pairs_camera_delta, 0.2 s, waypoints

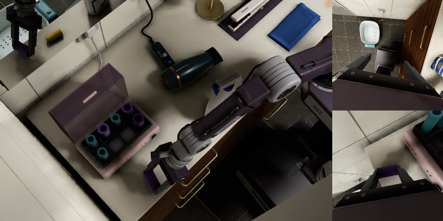R -39 218 1203, -45 55 70, -48 -81 33, 60. L 373 211 1017, 0 38 92, -58 -75 31, 110. Camera 1232, 0 -38 -92

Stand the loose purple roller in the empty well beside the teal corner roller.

R: position x=+3 y=-9 z=+2 rotation rx=+0.0 ry=-3.6 rz=-8.8 grip=-4 | L: position x=+0 y=+0 z=+0 rotation rx=+0.0 ry=-0.1 rz=+0.0
